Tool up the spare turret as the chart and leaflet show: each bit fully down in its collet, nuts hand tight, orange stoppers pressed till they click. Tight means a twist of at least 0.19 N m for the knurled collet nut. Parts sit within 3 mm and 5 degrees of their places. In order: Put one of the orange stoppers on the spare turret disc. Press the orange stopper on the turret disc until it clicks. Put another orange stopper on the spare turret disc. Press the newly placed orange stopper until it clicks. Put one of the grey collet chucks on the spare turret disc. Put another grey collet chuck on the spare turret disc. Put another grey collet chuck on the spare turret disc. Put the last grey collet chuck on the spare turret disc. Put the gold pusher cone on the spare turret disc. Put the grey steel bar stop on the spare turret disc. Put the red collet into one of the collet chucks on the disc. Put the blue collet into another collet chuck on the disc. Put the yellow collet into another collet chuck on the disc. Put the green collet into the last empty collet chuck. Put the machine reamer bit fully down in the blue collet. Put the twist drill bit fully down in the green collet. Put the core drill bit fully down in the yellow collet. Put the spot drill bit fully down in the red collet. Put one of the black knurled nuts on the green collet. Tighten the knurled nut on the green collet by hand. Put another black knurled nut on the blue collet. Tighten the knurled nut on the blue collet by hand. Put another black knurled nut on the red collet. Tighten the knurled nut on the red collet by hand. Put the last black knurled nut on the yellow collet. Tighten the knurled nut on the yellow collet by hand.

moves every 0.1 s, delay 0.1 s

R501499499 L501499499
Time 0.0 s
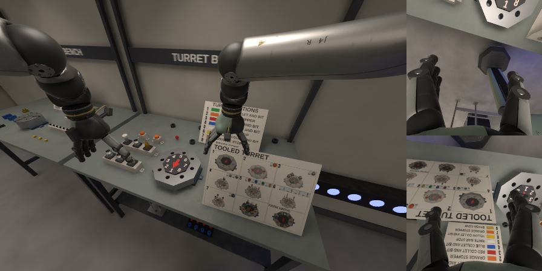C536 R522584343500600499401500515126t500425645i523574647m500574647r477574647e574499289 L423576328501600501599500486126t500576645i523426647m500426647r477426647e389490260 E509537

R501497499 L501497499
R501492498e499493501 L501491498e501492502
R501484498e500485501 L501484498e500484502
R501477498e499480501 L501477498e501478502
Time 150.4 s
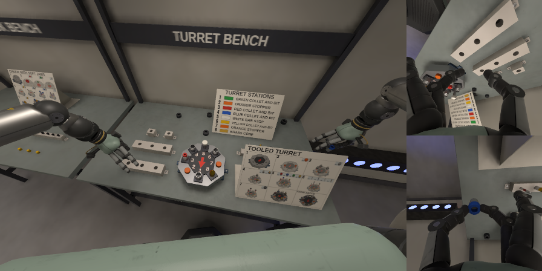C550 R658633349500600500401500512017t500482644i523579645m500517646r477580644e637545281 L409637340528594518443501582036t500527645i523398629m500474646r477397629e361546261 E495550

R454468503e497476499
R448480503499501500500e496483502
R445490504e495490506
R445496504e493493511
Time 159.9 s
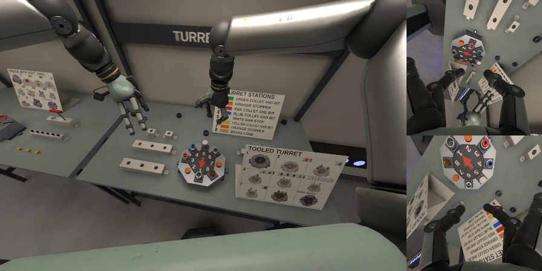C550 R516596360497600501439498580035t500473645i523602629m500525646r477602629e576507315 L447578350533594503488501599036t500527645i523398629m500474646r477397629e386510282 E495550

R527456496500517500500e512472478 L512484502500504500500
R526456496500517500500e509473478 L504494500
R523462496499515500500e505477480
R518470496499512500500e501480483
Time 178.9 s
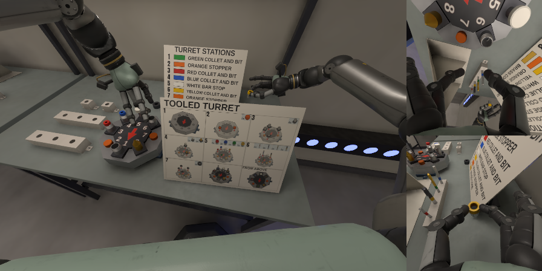C550 R557587389411543514513496599017t500482644i523578645m500516646r477579645e625549299 L450574352533594502492501600036t500527645i523398629m500474646r477397629e389507284 E495550

R473483463499481499500
R471484465498481499500
R468484467498480499500
R468485469499481499500
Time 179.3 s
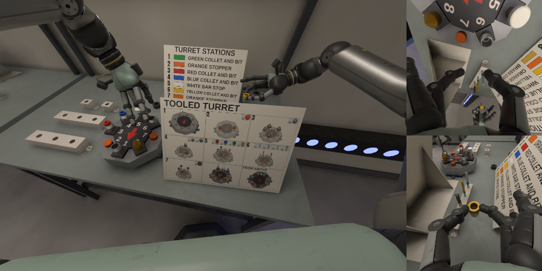C550 R547582376411544492490498599017t500482644i523578645m500516646r477579645e623544301 L450574352533594502492501600036t500527645i523398629m500474646r477397629e389507284 E495550

R466486470499481499500
R467487471499481499500
R471489475499484499500
R478491481499488499500
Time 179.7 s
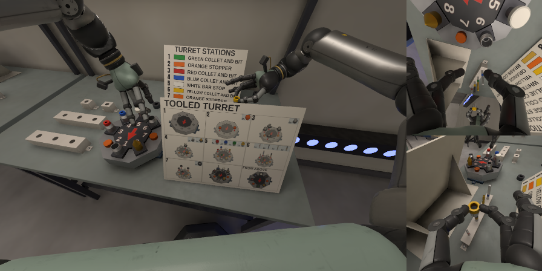C550 R533576362418545466461499592017t500482644i523578645m500516646r477579645e613535308 L450574352533594502492501600036t500527645i523398629m500474646r477397629e390507283 E495550

R487495488500493499500
hold
R500499498500499500500
hold
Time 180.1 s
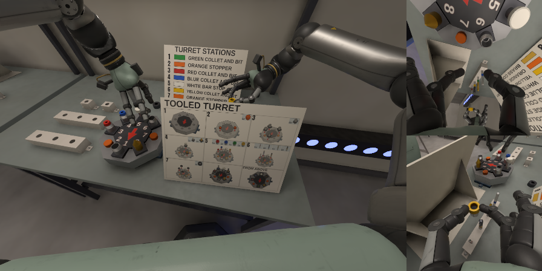C550 R530575359420546461455500590017t500482644i523578645m500516646r477579645e610532310 L450574352533594502492501600036t500527645i523398629m500474646r477397629e390507283 E495550

hold
hold
hold
R499499499
R499500500
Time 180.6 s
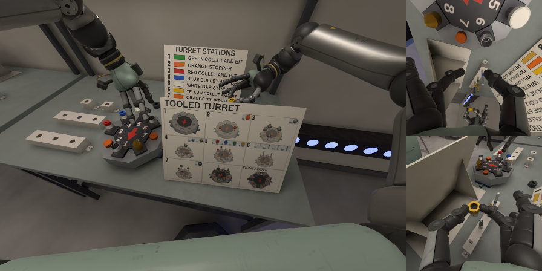C550 R530575359420546460455500589017t500482644i523578645m500516646r477579645e610532310 L450574352533594502492501600036t500527645i523398629m500474646r477397629e390507283 E495550

hold
hold
hold
R499498498e500497500 L500498499
R500494498e500493500 L500495499e502496502
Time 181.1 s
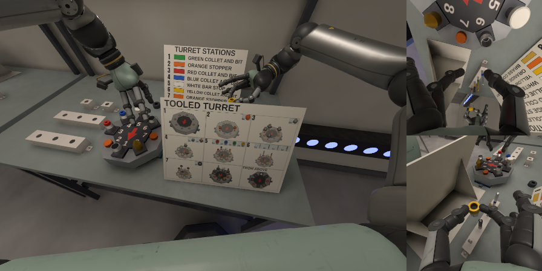C550 R530575359420545460455500589017t500482644i523578645m500516646r477579645e609532311 L450574352533594502492501600036t500527645i523398629m500474646r477397629e390507283 E495550

R500489499e498490501 L500490498e502491502
R500485499e497486502 L500485498e502486502
R499482498e497482502 L500481499e502483502
R499477498e497479502 L500477499e503479502
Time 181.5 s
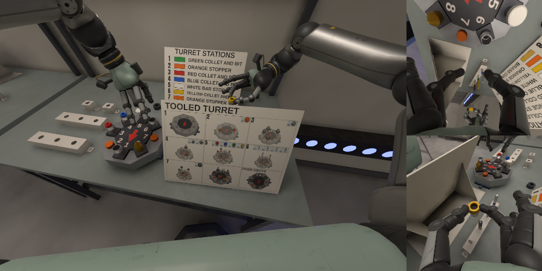C550 R530574359420545460455500589017t500482644i523578645m500516646r477579645e610531310 L450574351533594502492501600036t500527645i523398629m500474646r477397629e390506283 E495550

R500475498e497478502 L500475498e503479502
R500476499e497478502 L500477499e502480502
R500480499e497480502 L500480499e502481503
R499480499e497480502 L499481499e502481503
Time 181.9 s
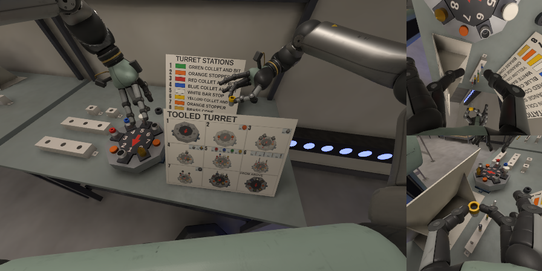C550 R530573359420545460455500589017t500482644i523578645m500516646r477579645e610530310 L450572352533594502492501600036t500527645i523398629m500474646r477397629e390506283 E495550

R499479499e497480502 L499480499e502480502
R499479498e497481502 L500480499e502481502
R500480498e497481502 L500480498e502482503
R500481498e497482502 L500481498e501482503
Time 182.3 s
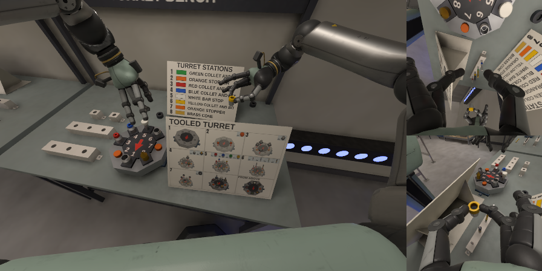C550 R530573359420545460455500589017t500482644i523578645m500516646r477579645e610529310 L450572352533594502492501600036t500527645i523398629m500474646r477397629e390505283 E495550

R500479499e497480502 L500479499e502480502
R499481499e497481502 L500481499e502481503
R499480498e497480502 L500480499e502481503
R499479498e497480502 L499480498e501481503
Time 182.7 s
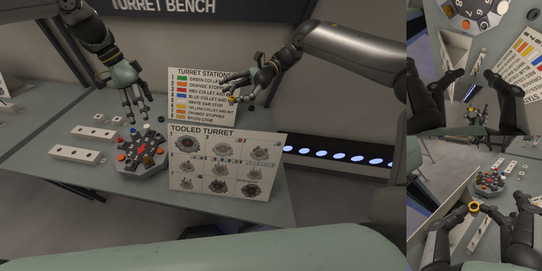C550 R530573360420545460455500589017t500482644i523578645m500516646r477579645e610530310 L450572352533594502492501600036t500527645i523398629m500474646r477397629e390506283 E495550

R500480498e497480502 L499481498e501481502
R500480498e497480503 L500480498e502480502
R500479498e497479503 L500478499e503479503
R499477499e497478502 L500477499e503479503
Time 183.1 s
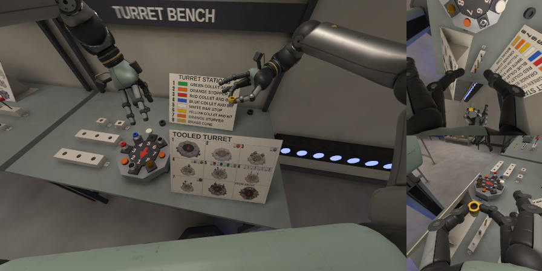C550 R530573359420545460455500589017t500482644i523578645m500516646r477579645e610530310 L450572351533594502492501600036t500527645i523398629m500474646r477397629e390506283 E495550

R499479499e497479502 L500479499e502480503
R499478498e496479503 L500479498e502480502
R500479498e497480503 L500480498e502480502
R500481498e497481502 L499481498e502482503
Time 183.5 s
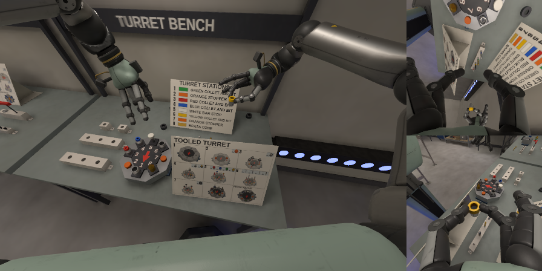C550 R530573359420545460455500589017t500482644i523578645m500516646r477579645e610530310 L450572351533594502492501600036t500527645i523398629m500474646r477397629e390506283 E495550

R500481498e497481502 L499480499e502482503
R499480498e497480503 L500480499e502481503
R499481498e497480503 L500482498e502481503
R499484498e497482503 L500485498e501482503
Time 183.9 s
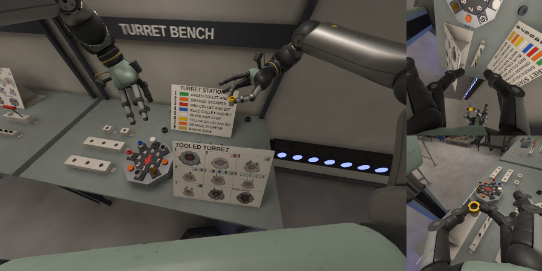C550 R530573359420545460455500589017t500482644i523578645m500516646r477579645e610529310 L450573351533594502492501600036t500527645i523398629m500474646r477397629e390505283 E495550

R500489498e497487503 L500489499e501487503
R500494499e497494504 L500494499
R500498499e497497502
Re497499502
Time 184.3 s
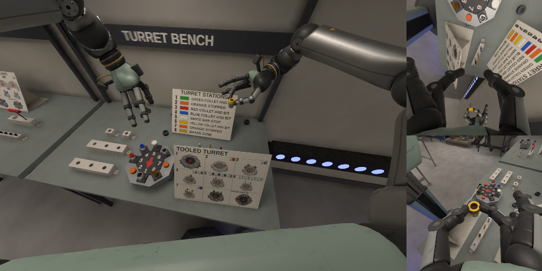C550 R530575359420545460455500589017t500482644i523578645m500516646r477579645e610531310 L450574352533594502492501600036t500527645i523398629m500474646r477397629e390507283 E495550

hold
hold
hold
L499499498 B500503499
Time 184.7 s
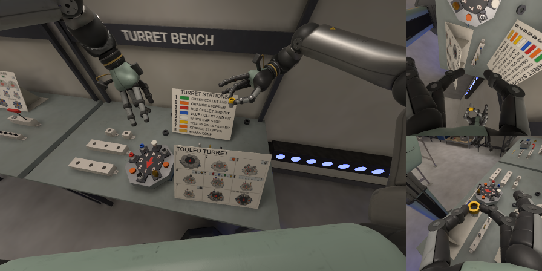C550 R530575359420545460455500589017t500482644i523578645m500516646r477579645e610531310 L450574351533594502492501600036t500527645i523398629m500474646r477397629e390506283 E495550

B501510496
B502519491
B502529487
B503539484
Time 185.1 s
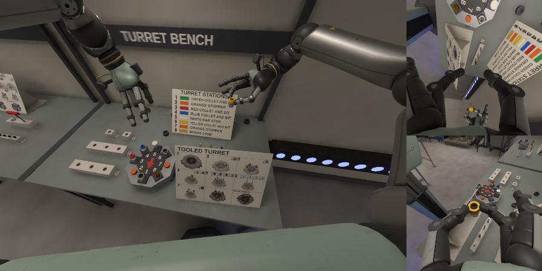C550 R529575359420545460455499589017t500482644i523578645m500516646r477579645e609531310 L450574351533595502492501600036t500527645i523398629m500474646r477397629e389506282 E495550

B504548481
B505554478
B505559476
B505563474
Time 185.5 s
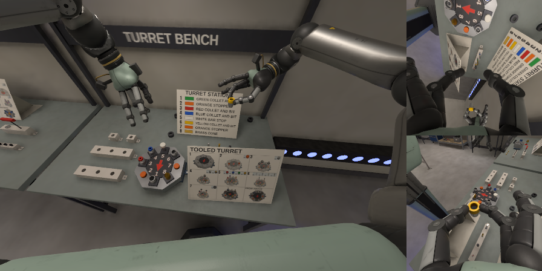C550 R529574359420546460455500589017t500482644i523578645m500516646r477579645e612531311 L450574352533594502492501600036t500527645i523398629m500474646r477397629e392507282 E495550

B506566472
B507566472
B507567472
B506565472
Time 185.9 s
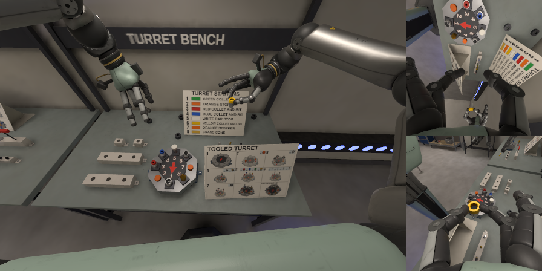C550 R530575359420545460455500589017t500482644i523578645m500516646r477579645e610531310 L450574352533594502492501600036t500527645i523398629m500474646r477397629e390506283 E495550

B505562474
B505557476
B505553478
B504546481
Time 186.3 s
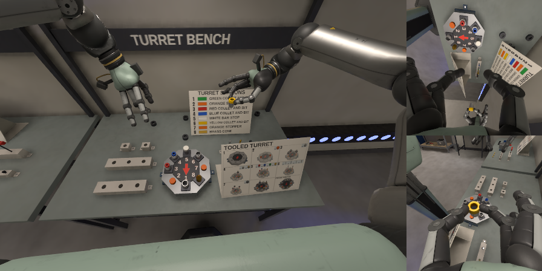C550 R530574359421546460455500589017t500482644i523578645m500516646r477579645e613531311 L450574352533594502492501600036t500527645i523398629m500474646r477397629e393506282 E495550

B503538484
B502529488
B501519492
B501509496
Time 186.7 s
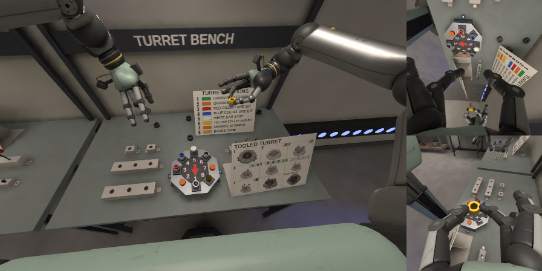C550 R530574359421546460455500589017t500482644i523578645m500516646r477579645e612531310 L451574351533594502492501600036t500527645i523398629m500474646r477397629e391506283 E495550

hold
hold
hold
R498499498
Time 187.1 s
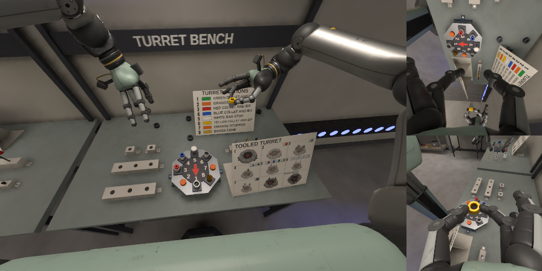C550 R530575359420545460455500589017t500482644i523578645m500516646r477579645e609531310 L450574351533594502492501600036t500527645i523398629m500474646r477397629e389506283 E495550

hold
hold
hold
hold
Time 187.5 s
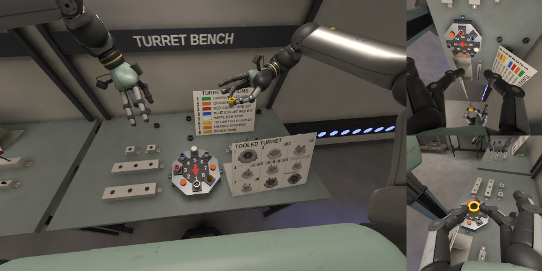C550 R530574359420546460455500589017t500482644i523578645m500516646r477579645e610531310 L450574351533594502492501600036t500527645i523398629m500474646r477397629e390506283 E495550

R498508497
R493518496500499500500
R489531495500498500500
R486539496500497500500
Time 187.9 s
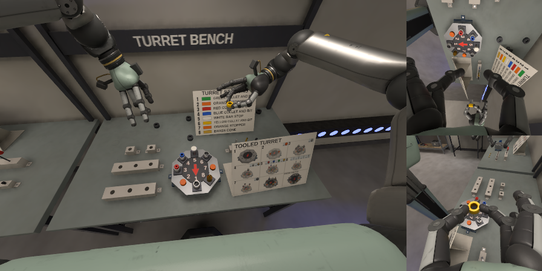C550 R527582358421546459454500589017t500482644i523578645m500516646r477579645e609535311 L450574352533594502492501600036t500527645i523398629m500474646r477397629e389506283 E495550

R484545495500497500500
R483547494500497500500
R483547493500497500500
R484547494501497500500
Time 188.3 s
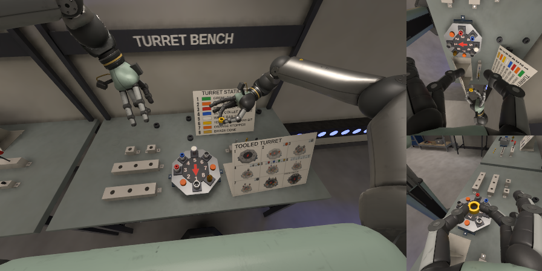C550 R521600356423545455449500586017t500482644i523578645m500516646r477579645e606543314 L450574351533594502492501600036t500527645i523398629m500474646r477397629e390506283 E495550

R484548494501497500500
R484548494500497500500
R484548494500497500500
R485547495500497500500e473521510
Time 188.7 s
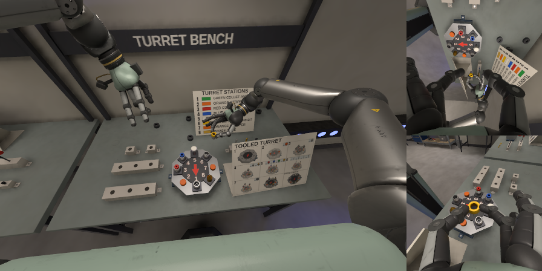C550 R514621354425545451445500584017t500482644i523578645m500516646r477579645e598553319 L450574351533594502492501600036t500527645i523398629m500474646r477397629e390506283 E495550

R486547495501497500500
R487546494501497499500
R491540495
R495532497500499500500
